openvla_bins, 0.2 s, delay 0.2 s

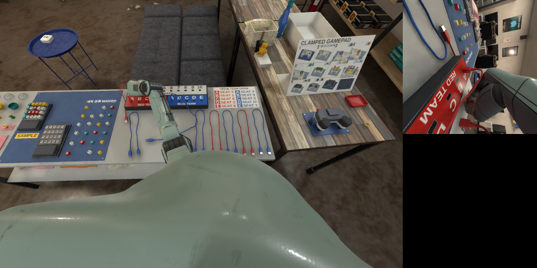R -359 -258 969, -5 -26 96, -100 -5 -6, 0, tips 14 47 147, 21 72 150, 8 54 76, -13 51 67. Base. Camera 786, 0 -47 -88

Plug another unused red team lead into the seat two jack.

127 126 123 129 127 127 0 126 99 139 123 157 141 128 127 134 128 125 133 128 128 128
